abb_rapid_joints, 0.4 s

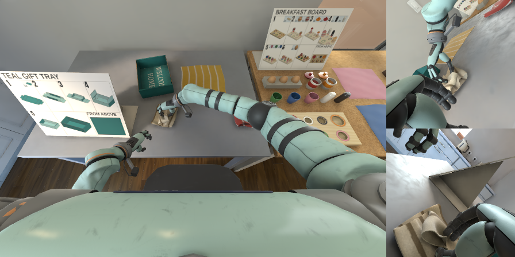R joints 61 11 -69 61 106 -44 -38, 448 141 828, 0 21 -98, 1 98 21, 20, tips 13 24 103, 18 55 104, 3 59 104. L joints -25 32 -15 144 33 -68 28, 277 205 868, 17 -6 -98, -92 34 -18, 36, tips 13 -15 104, 18 -64 105, 3 -64 105. Torso joints 296. Base. Head 0 60. Camera 94 2 1403, 43 0 -90, 0 -100 0
T_ROB_R: MoveAbsJ [60.6,11.1,-68.9,61.5,105.7,-44.5,-38.3], vmax, fine, tool0;
T_ROB_R: g_MoveTo 20.2;
T_ROB_R: Set_thumb [13.2,24.3,102.9];
T_ROB_R: Set_index [17.6,55.3,104.2];
T_ROB_R: Set_middle [3.3,58.9,104.3];
T_ROB_L: MoveAbsJ [-24.9,31.6,-15.2,144.0,32.8,-68.0,28.2], vmax, fine, tool0;
T_ROB_L: g_MoveTo 35.7;
T_ROB_L: Set_thumb [12.8,-15.3,104.4];
T_ROB_L: Set_index [17.9,-63.6,105.0];
T_ROB_L: Set_middle [3.4,-63.7,105.1];
Set_torso [296.3];
Set_base [0.0,0.0,0.0];
Set_head [0.0,60.3];

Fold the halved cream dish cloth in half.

T_ROB_R: MoveAbsJ [55.7,11.5,-63.7,61.8,109.7,-43.8,-48.0], vmax, fine, tool0;
T_ROB_R: g_MoveTo 0.0;
T_ROB_R: Set_thumb [15.9,52.1,92.5];
T_ROB_R: Set_index [16.6,35.4,97.6];
T_ROB_R: Set_middle [3.7,45.2,101.3];
T_ROB_L: g_MoveTo 36.0;
T_ROB_L: Set_thumb [12.9,-15.3,104.4];
T_ROB_L: Set_middle [3.5,-63.8,105.0];
Set_base [0.2,0.2,0.0];
